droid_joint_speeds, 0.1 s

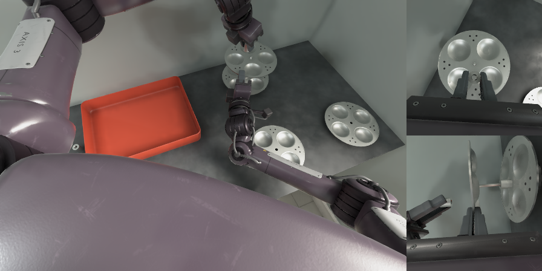R joints 40 16 -90 85 62 -31 -57, 599 49 888, 98 21 0, 0 0 -100, 2. L joints 92 28 -86 79 -66 -10 -71, 656 58 962, 43 -25 -87, -50 -86 0, 20. Torso joints 678. Base. Camera 115 21 1367, 41 14 -90, 33 -94 0

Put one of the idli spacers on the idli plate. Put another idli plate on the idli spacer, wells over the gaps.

[-0.06, -0.02, 0.01, -0.09, -0.05, 0.02, 0.06, 1.00, -0.01, -0.10, -0.02, -0.15, 0.04, 0.01, -0.05, 1.00, 0.000, 0.000, 0.000, 0.00]
